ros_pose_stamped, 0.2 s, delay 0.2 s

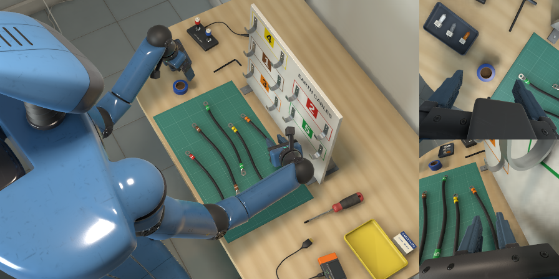R 638 -81 819, 28 77 -57, 94 -34 0, 27. L 552 307 878, 27 3 -96, 20 -98 3, 94. Base. Camera -117 -750 2544, 30 40 -86, 78 -62 -2
right_pose: {position: {x: 0.6375, y: -0.0809, z: 0.8189}, orientation: {x: -0.725, y: -0.511, z: -0.378, w: 0.264}}
right_gripper: {position: 0.0274}
left_pose: {position: {x: 0.5520, y: 0.3072, z: 0.8775}, orientation: {x: -0.985, y: -0.101, z: -0.138, w: 0.000}}
left_gripper: {position: 0.0940}
base: {forward: 0.0000, left: 0.0000, turn_left: 0.000}

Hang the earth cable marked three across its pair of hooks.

right_pose: {position: {x: 0.6403, y: -0.0757, z: 0.7864}, orientation: {x: -0.720, y: -0.517, z: -0.376, w: 0.268}}
base: {forward: 0.0002, left: 0.0000, turn_left: 0.000}
